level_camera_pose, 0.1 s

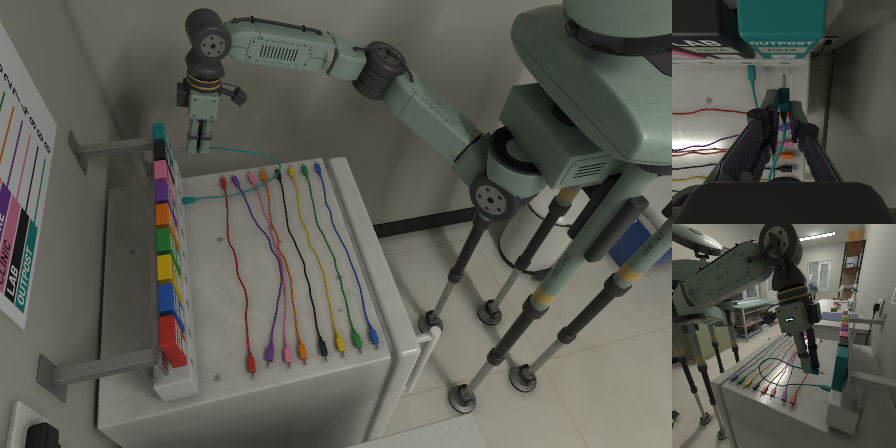R -264 679 747, -24 97 -7, -25 1 97, 11. Base. Camera 821, 4 78 62, 100 -5 0
R434670437476597493475501597011 B500500500

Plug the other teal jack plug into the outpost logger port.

R433670436475597493474500597000
